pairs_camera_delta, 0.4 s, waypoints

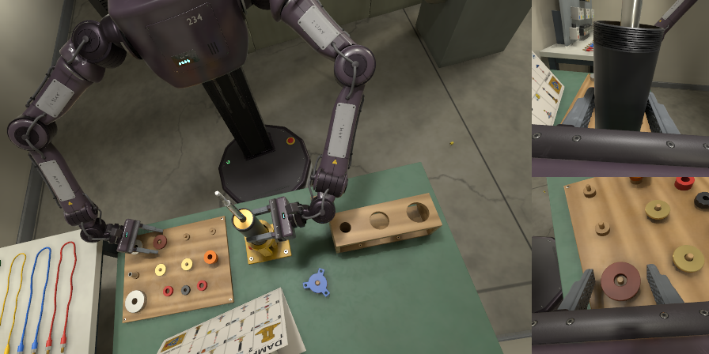R -394 232 1110, 86 27 42, -10 92 -38, 66. L -45 141 860, -94 27 22, -16 -89 43, 60. Base. Camera 1745, -21 -40 -89

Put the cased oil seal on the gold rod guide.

R: position x=+1 y=+1 z=+4 rotation rx=+0.0 ry=-0.2 rz=+0.2 | L: position x=-1 y=+0 z=+0 rotation rx=+0.2 ry=-0.1 rz=+0.1 grip=-10 | base forward=+0 left=+0 turn_left=+0.0
